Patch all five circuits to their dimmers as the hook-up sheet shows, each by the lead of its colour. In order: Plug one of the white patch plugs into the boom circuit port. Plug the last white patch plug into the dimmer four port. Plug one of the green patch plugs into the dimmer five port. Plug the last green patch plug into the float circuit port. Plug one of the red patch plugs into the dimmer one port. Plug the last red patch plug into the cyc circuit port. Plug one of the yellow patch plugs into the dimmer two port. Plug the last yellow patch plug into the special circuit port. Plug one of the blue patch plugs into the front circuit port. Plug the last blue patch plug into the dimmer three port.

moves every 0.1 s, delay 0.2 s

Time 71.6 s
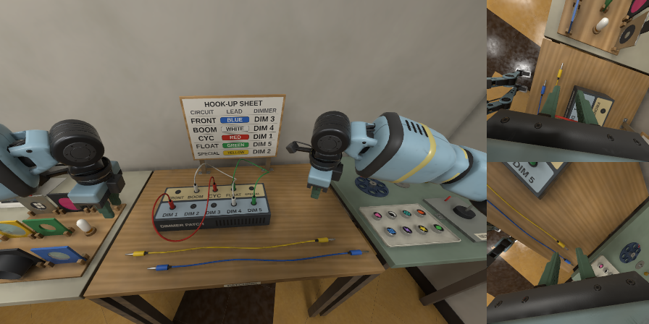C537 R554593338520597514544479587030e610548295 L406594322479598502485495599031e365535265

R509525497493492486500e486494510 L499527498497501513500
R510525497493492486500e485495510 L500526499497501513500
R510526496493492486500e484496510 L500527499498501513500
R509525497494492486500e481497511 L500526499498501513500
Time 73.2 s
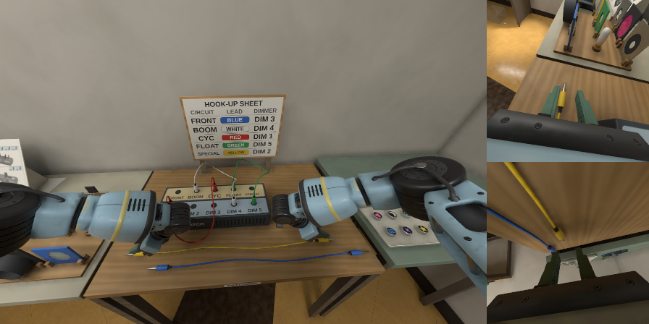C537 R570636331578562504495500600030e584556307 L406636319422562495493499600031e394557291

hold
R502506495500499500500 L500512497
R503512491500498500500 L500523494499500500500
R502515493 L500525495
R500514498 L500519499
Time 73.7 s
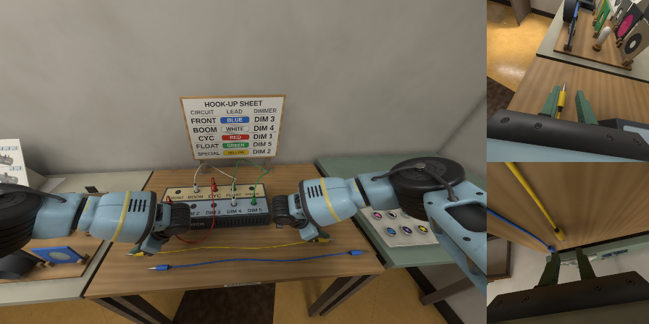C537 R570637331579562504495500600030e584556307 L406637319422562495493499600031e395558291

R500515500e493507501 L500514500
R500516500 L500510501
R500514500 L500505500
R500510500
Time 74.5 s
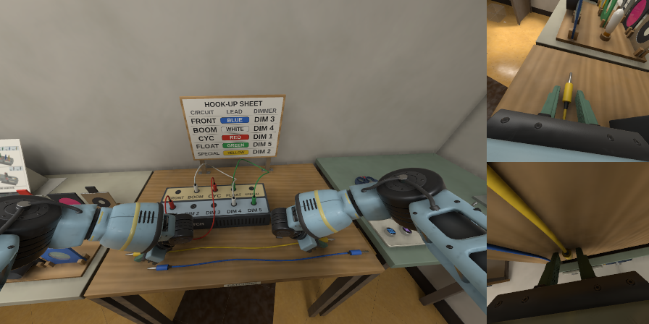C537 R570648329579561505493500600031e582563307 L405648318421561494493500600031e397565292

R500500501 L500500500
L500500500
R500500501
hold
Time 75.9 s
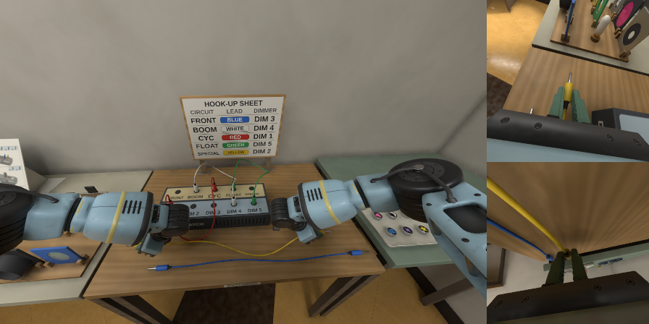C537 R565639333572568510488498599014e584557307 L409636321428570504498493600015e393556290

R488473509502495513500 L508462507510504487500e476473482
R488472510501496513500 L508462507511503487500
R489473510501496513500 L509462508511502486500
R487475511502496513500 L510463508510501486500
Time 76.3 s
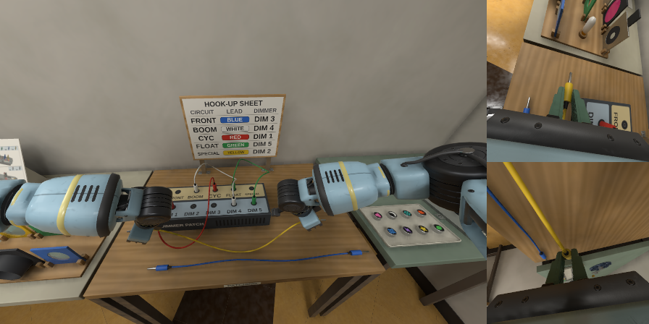C537 R560627337557581517481492598014e592546305 L413619324444581520501477597015e382544284

R486477511502498513500 L510464508509498486500
R484479512500499514500 L509465509509496486500
R483481515500501514500 L509466509509496486500e488488484
R482483515500502514500 L510466508509496486500e489489485
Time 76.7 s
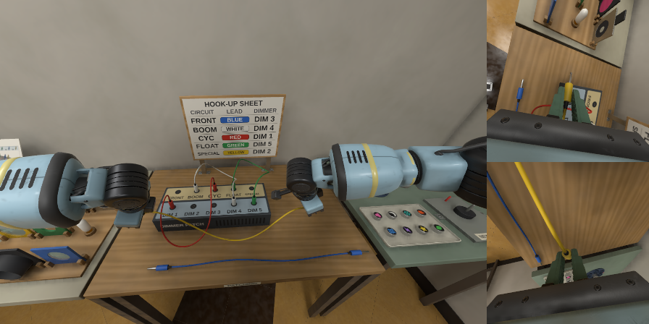C537 R554616342539590521479486597014e599541301 L417602328462587532493463592015e373538275

R482483515500501514500 L510466509509496485500e491491486
R483484515500501514500 L509471509507495485500
R482482515501502514500 L509476510507493485500
R482484514500502514500 L509489510505492486500
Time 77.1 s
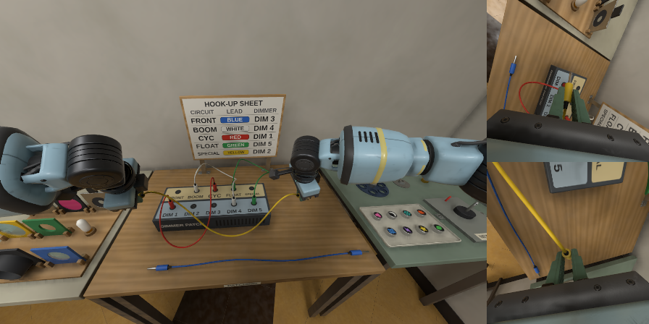C537 R547609348521596520484483597014e601539300 L421589331477588541480454587015e368533269

R482482515500502514500 L509497511503491486500
R482482515500502514500 L510501511502490485500
R482483515500501514500 L509502511502490485500
R482486515499502514500e497500502 L509501510502491486500
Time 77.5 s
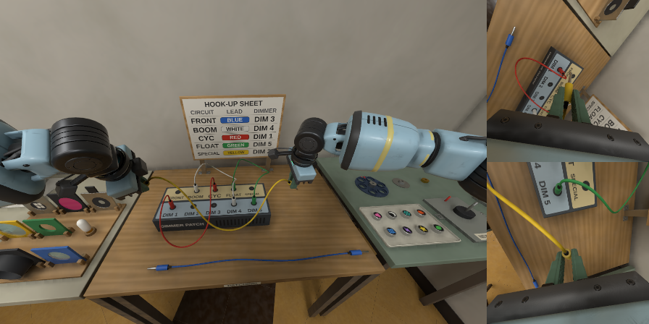C537 R539600356499598521492479598014e602539300 L426583336493588546457456578015e367534267

R482490514498502514500 L509501510502491486500
R482495514498502513500 L509501510502490486500
R483499514497503513500 L509501511502490485500
R484502513496503513500 L509500511503490485500e499504499
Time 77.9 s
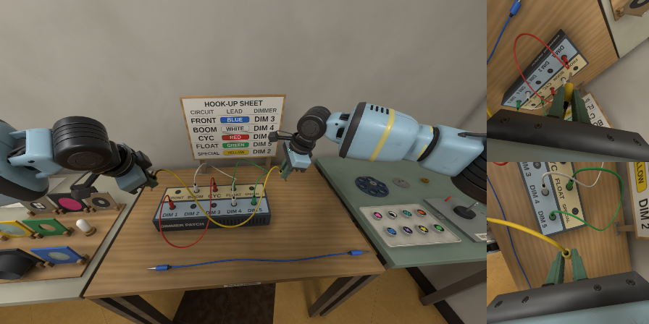C537 R531595362479596519499480598014e600539300 L430584341505587548437465569015e366537267

R483502514496503513500 L509501511502491486500
R483501514496503513500 L509502511502491486500
R483503514496503513500 L510507511502491486500
R482509515496503513500 L513521511501492487500
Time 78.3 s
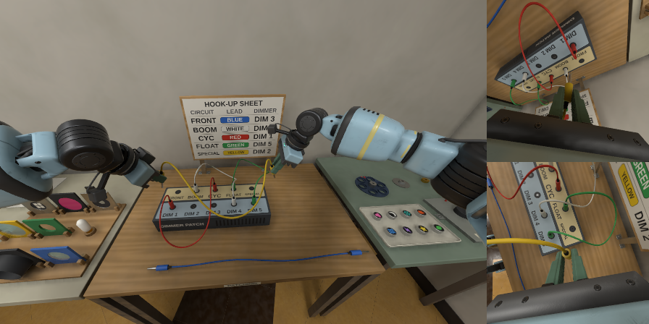C537 R523596368461591515507487599014e597544303 L434584346516583553421479558015e366539267

R482516515495502513500 L516536511499493489500
R483525515496502511500 L517544511499495492500e509520512
R485530515497502509500 L516544510499496493500e510520512
R487530511498501506500 L514540507499497495500e510520511
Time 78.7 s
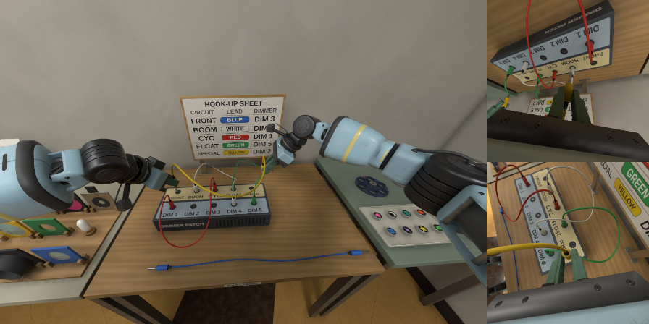C537 R516601375445583510512496599014e590552305 L440595351524580555412494547015e368546270

R491527507 L511535505e509518509
R494519505500500501500 L508525504500499499500e508513507
R497514504 L506518503e506509505
R498508502 L503510502
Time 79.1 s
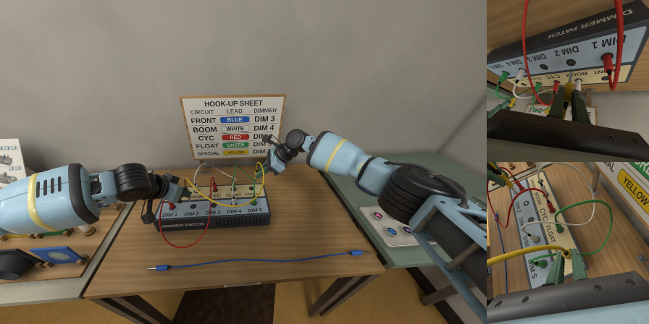C537 R511613379439579509514499599014e582561307 L446612354527579555410500544015e372554274

L501503500
R500500499
hold
hold
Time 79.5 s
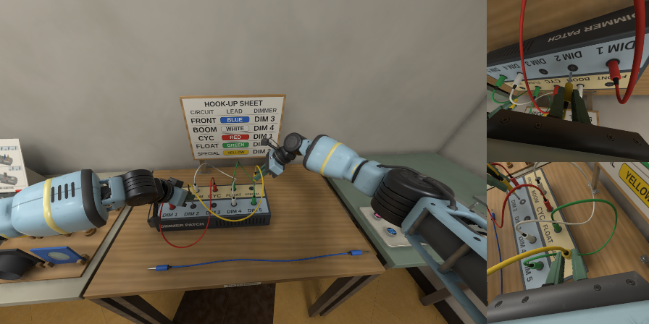C537 R510616380439579509514500599014e579563307 L447616354527579555410500544015e374557276

hold
hold
hold
hold
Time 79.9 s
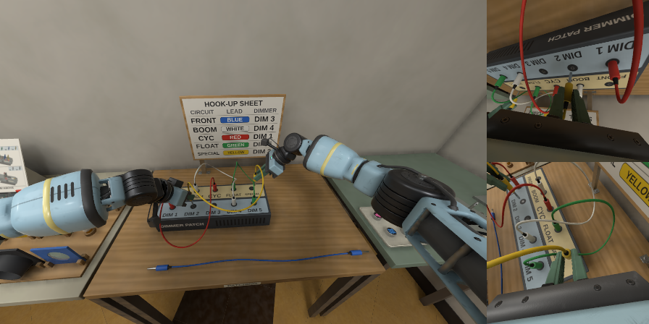C537 R510616380439579509514500599014e579563307 L447616354527579555410500544015e374557276

hold
R494501498 L499501501
R489502497 L498503502
R491504497 L498505501
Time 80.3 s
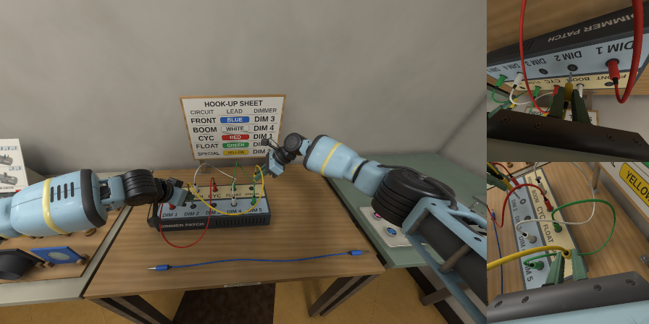C537 R510616380439579509514500599014e579563307 L447616354527579555410500544015e374557276

R497506499 L499506500
R500508500 L500507500
R500508500 L501508500
R500508500 L500508500
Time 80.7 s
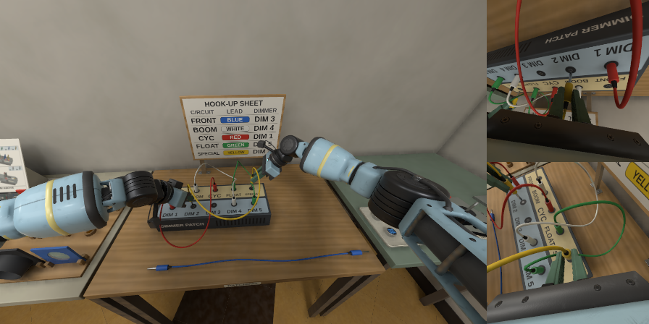C537 R507618379439579509514500599014e578564308 L446618355527579555410500544015e374558276

R500507500 L500507500
L499505500
hold
hold
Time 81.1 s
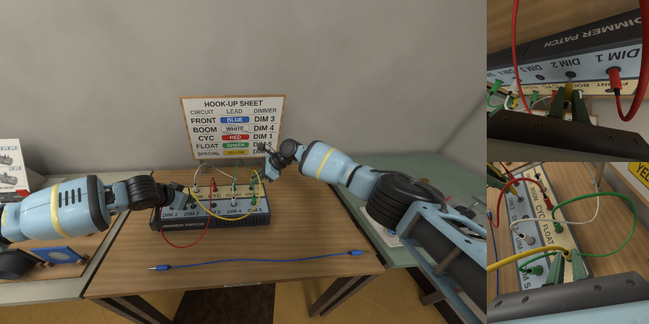C537 R507621379438578509514500599014e577566307 L446621355527579555410500544015e374560276

hold
R500508500 L499507500
R500515501e495504499 L499514500
R500518501e495505499 L499518500
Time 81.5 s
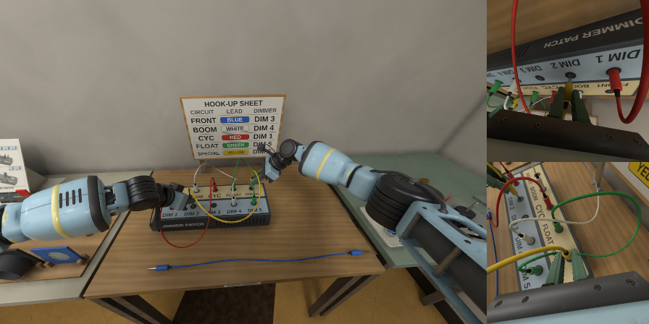C537 R507622379439578509514500599014e577566307 L446621355527579555410500544015e374560276

R500517501 L499518501
R500519501 L499519501
R500520501 L499518501
L499512500
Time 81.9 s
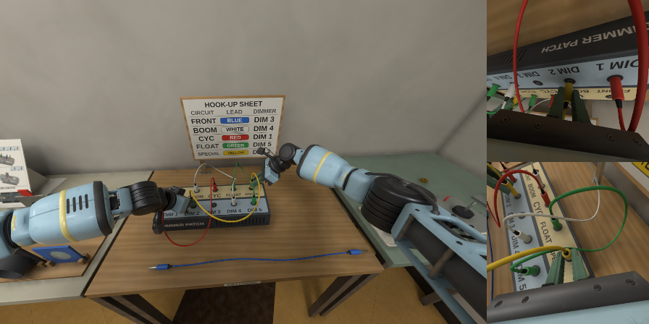C536 R506626380438578509514499599014e575568309 L446626356528578557410500544015e375563277

hold
R501511501
hold
hold
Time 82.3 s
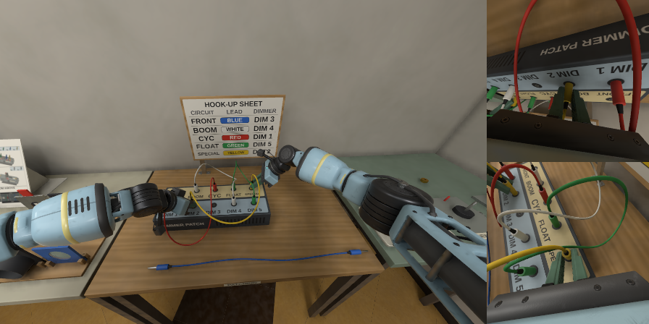C537 R506627380438578509514499599014e574569308 L446627356528577557410500544015e375564277

R501505500 L499504500
R501499500 L499498500
R501498500 L499497500
hold
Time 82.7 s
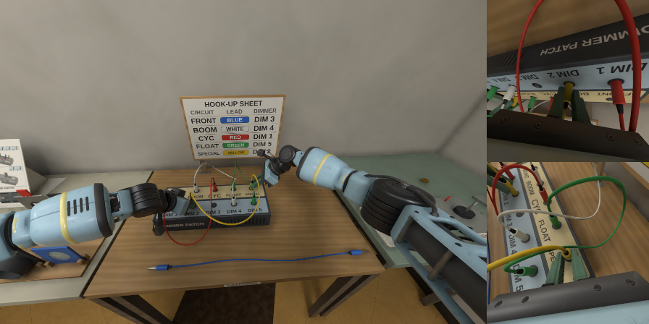C537 R507627379438578509514499599014e575569307 L446627355528578556410500544015e375563276

hold
hold
R501498500500501500516 L499497500500500501516
R501499500 L499498500
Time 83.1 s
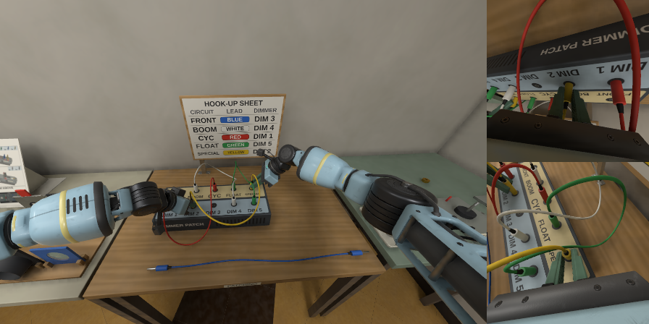C537 R507627378439578509513500599014e576568307 L446626354527579555410500544015e375563275

R501501500 L501502499
hold
hold
L500500500
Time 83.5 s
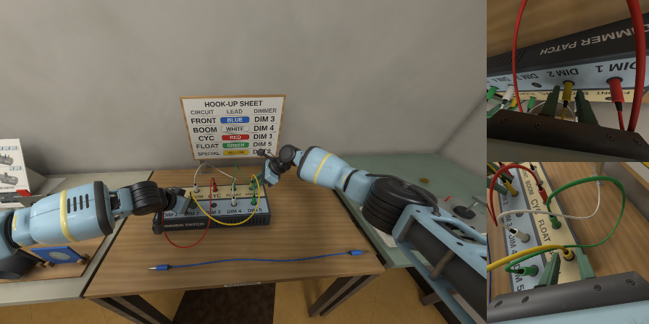C537 R507627379439578509514500599030e576569307 L446627355527579555410500544031e375563276

R501499499 L500498499
R505492499500500499500 L498491495500501501500
R511482498500499497500 L496481490498502502500e493484496
R513469497500499493500 L494469487496504506500e494474498
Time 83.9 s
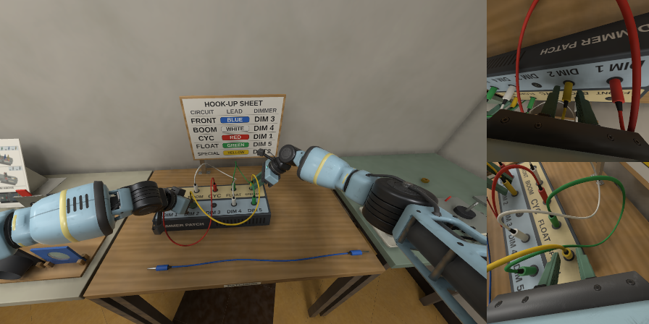C537 R507627379439578509514500599030e576569307 L446626355527579555410500544031e375563276

R514461497499499489500 L493461487494506510500e497470501
R512458497499499485500 L495461489492507512500e503470506
R512460496499498483500 L496464491490507513500e507471509
R519466490499498483500 L495469486490508514500
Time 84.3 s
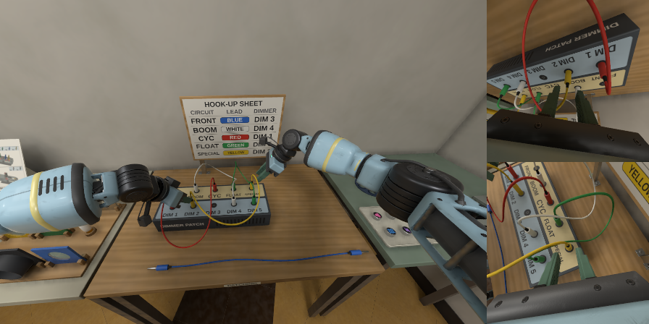C537 R513612378449586508513498599030e581559308 L443611350521585548414493550031e372553275

R529476481499499484500 L492475478490508514500
R537483474499499485500e528475490 L490481468490508514500
R541489470499498486500e532478487 L488487460491508514500
R543492469499498487500 L485491457491508514500
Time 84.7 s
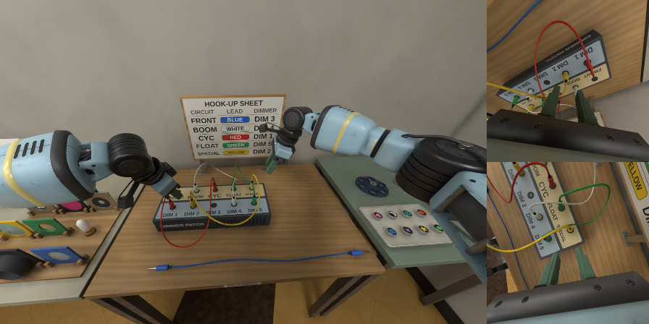C537 R523598372472596506510496599030e584545308 L441598342508594533423485562031e375542277

R543493468499499487500 L485491456490508514500
R542492469499499487500 L486491457490508514500e497486494
R542494469499499487500 L486493460490508514500e499487496
R542497469499498486500 L489502470490508514500e504493503
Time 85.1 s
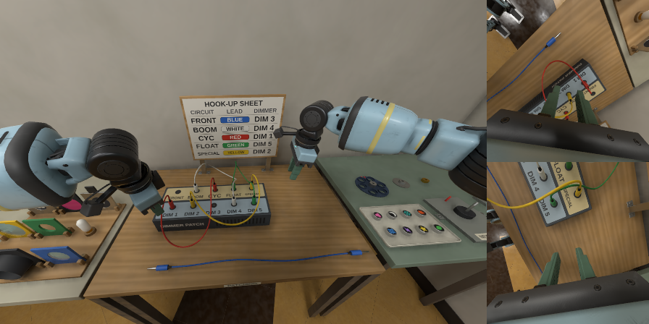C537 R542594358492599505507495600030e598537301 L435593323491598520436479574031e373536274

R541502470499498484500 L493512481491508514500e511498511
R536514475498499483500 L497521490491508514500
R531525479498499483500 L498525496490508513500
R528530480498498483500 L499527498490507513500
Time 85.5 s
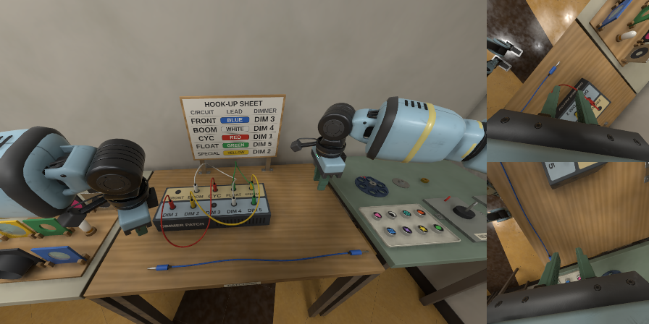C537 R558593346511599505504495600030e610534293 L431594312475596510448478583031e374532276

R527530481499498482500 L499527498491508514500
R526530481499499482500e499506502 L500527498491508514500
R526529481499499482500 L500526498491508513500e527509520
R526528481499498483500 L499525498491508513500e531502519
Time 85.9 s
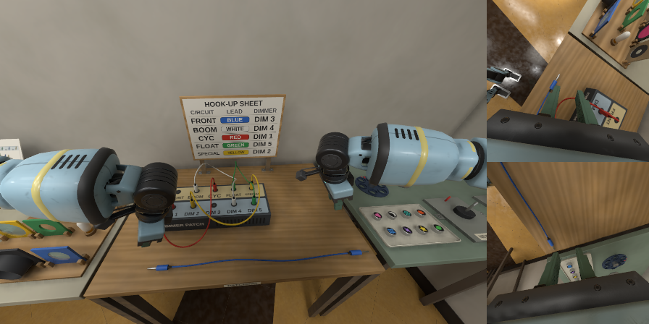C537 R571605337536593503501496600030e612537292 L430606310456590501463481591031e384536285

R526529481499498483500 L499525499491508514500e534504519
R526531481500499483500 L500527499492508513500e532513517
R524536482499499483500 L500532498491508513500e530523515
R519533486499499486500 L499532499492507512500e528525511
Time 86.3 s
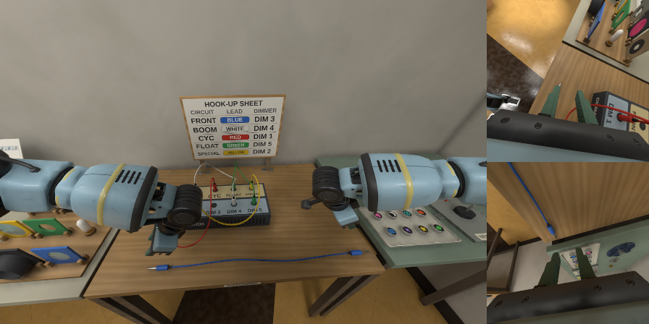C537 R584619327562578504497498600030e611541293 L430618309436577495480490597031e397539293

R514529490500499489500 L499531499494506510500e525524508
R510523492500499492500 L500526499496505507500
R507518494499499494500 L501519499497503504500
R503508498 L500509500498502502500
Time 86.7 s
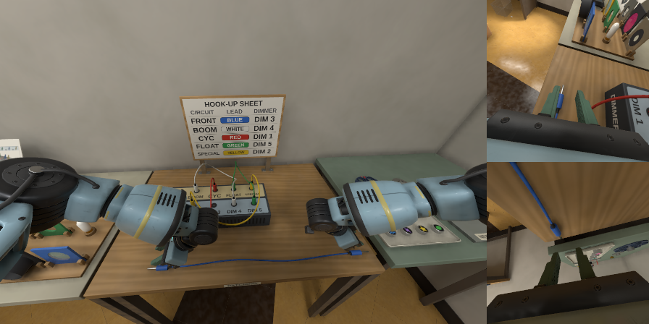C537 R591633321576564504495499600030e607549296 L429632308423564494491498600031e410549298

R501503499
L500500500500500500500
hold
R501501499 L500502500
R504506495 L500512497501499500500
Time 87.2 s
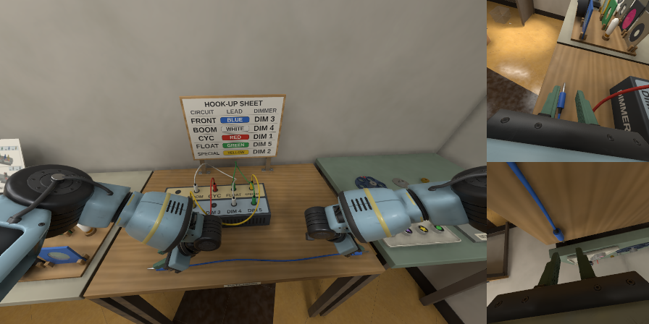C537 R593636320579562504494500600030e605553298 L430636308421561495494501600031e414554299

R506511491500499500500 L501522495501498500500
R505513493 L501524496
R502514498 L501519499
R500516500 L500514500
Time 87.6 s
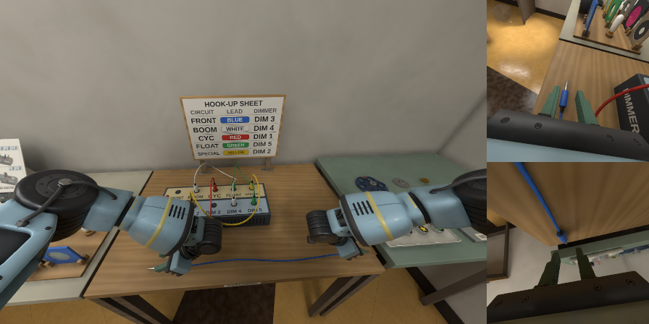C537 R594639318579562505494500600030e606554297 L430641307421562494492500600031e415558299

R499516501 L500510500
R500514500 L500505500
R500510500
R500505500
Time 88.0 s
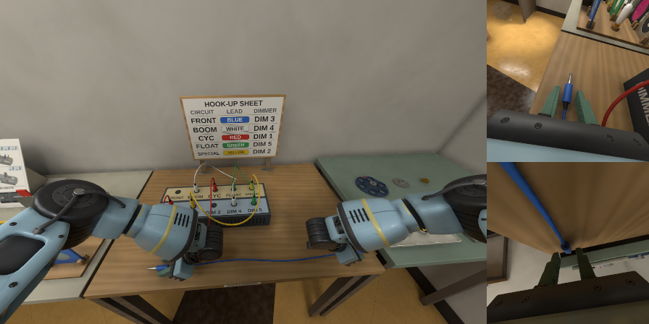C537 R595645318579562505494500600030e605558297 L430648307421561494492500600031e416562298

hold
hold
R500501500500500500469 L500501500500500500470
R500500500 L500500500
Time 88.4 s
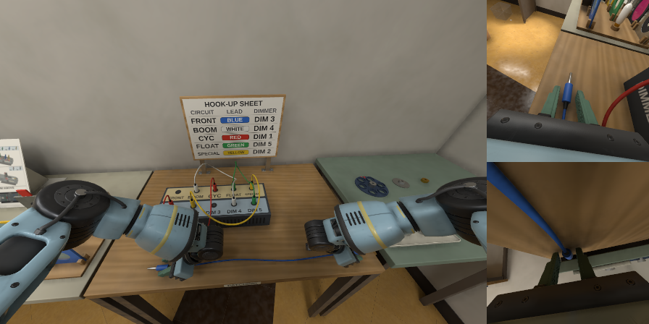C537 R595648318579561505494500600031e604560298 L430648307421561494492500600030e417563299

hold
R500500502501500501500
hold
hold
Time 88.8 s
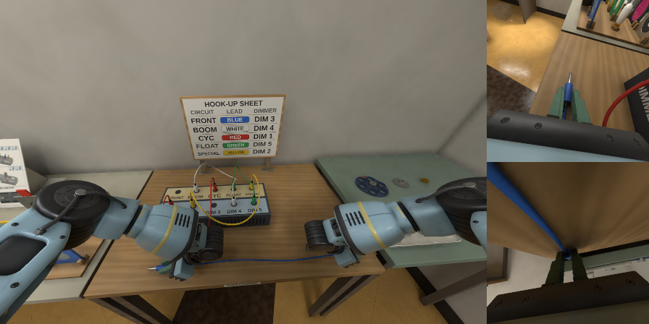C537 R595647317579561505494500600015e604560297 L430648307421561493492500600015e417563299

hold
hold
R494495502500499501500 L499494503500501499500
R487490504501498502500e496491504 L499488507501502497500
R479481506502497504500 L499482512502503495500
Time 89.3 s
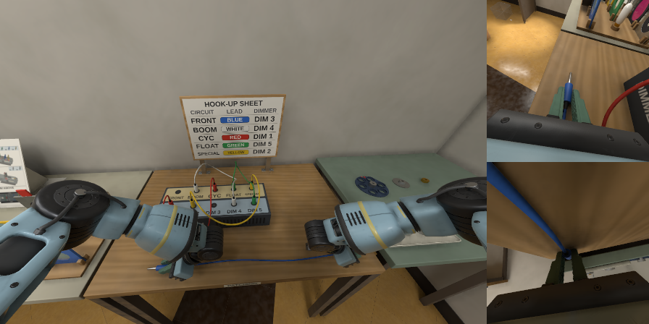C537 R595648318579562505494500600014e604560297 L430648307421561494492500600015e416563299

R474474507504497507500 L499477514503504493500e485474499
R473468508506497511500 L499473515504504490500e479469496
R473464507508496514500 L499472513504504488500
R473461507508496515500 L498473512505505488500
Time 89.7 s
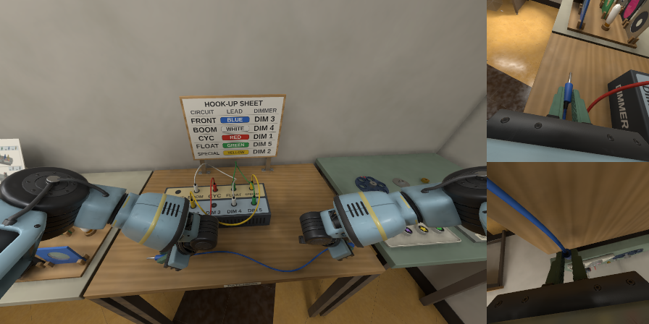C537 R585638321573568512489494599014e603554298 L429639312427569500497496600015e412555298

R474461507508496515500 L498474512505505488500
R474461508509496515500 L499473513505505487500
R473463508509497515500 L500473513505504487500
R470467509508500515500e505484495 L499475514505503487500
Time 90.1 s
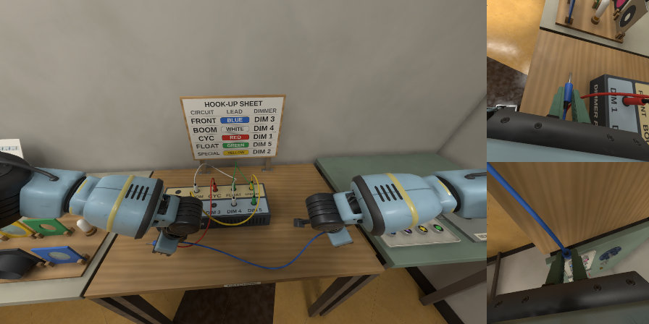C537 R573621324554580526486478597014e610545294 L429627318442581510503489599015e399543294

R468471509507502515500e500486499 L498477516505501487500
R466475510506504515500e497490502 L498480518504499487500
R465478510506506516500e494493504 L499482519504498487500
R465479510506506516500e492494505 L499484519504498486500
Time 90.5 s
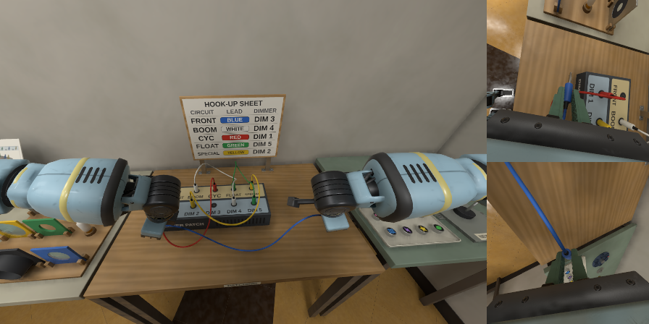C537 R559607328535587536494464593014e612538292 L428616325460590519503481598015e387536287

R466478510506506516500e491494505 L498484519504498486500
R465478511506506516500 L498483519504497486500
R465478511506506516500 L499484519503497486500e488497488
R466478510506506516500 L499483520503497487500
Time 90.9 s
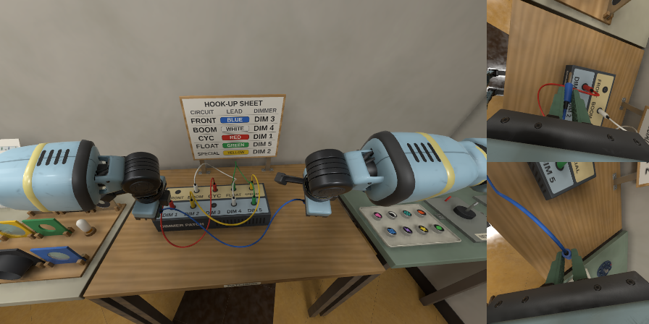C537 R544597333518589541513456589014e609534294 L427608333478595523495476597015e379534280

R466478510506506516500 L499482519504497487500
R465480510505507516500 L498483519504497486500
R463482511504507515500 L498483519504498486500
R460489511502508515500 L497486520503497486500
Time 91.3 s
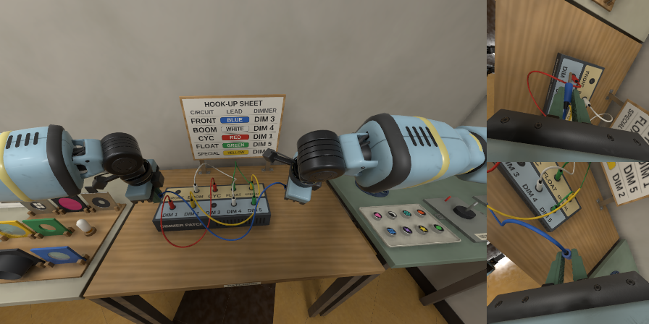C537 R529587338500587548532454583014e605533297 L427601342497596527485473595015e374533275

R458496510500510515500e475503514 L495490520501496486500
R458500510499510515500e472505514 L492495520500496486500
R458501510498509515500e472508513 L491498520500496487500
R457502510498509515500e473510512 L490501519499496487500
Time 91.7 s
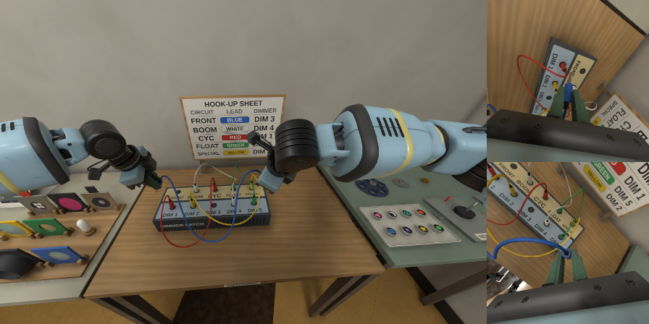C537 R511583342488585551553462576014e595534302 L425595351516594530474474593015e371536272

R458501510499510515500e471511511 L490501520498496486500
R458503510498510515500e472512509 L490501520498495486500
R459507510498510515500e472515508 L491503520498495487500
R465521511498508512500e476521506 L495507520499496487500
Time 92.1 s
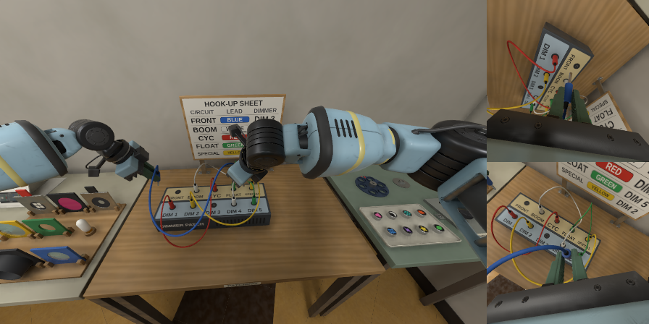C537 R492584347477582552571478567014e583538308 L421595359533590530464483592015e371540273

R473538511498506510500e481529505 L500516520498496487500
R479545510498505508500e485532503 L507523520498497488500
R483547509497504506500e486532501 L512531517498498490500
R486541508498502505500e487526499 L511529514499498494500
